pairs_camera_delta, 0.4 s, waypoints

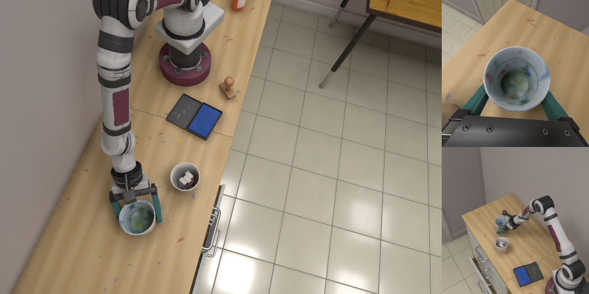R -207 194 741, 6 84 53, -97 17 -15, 80. Camera 796, 9 -37 -92

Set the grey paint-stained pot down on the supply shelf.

position x=-3 y=-45 z=-34
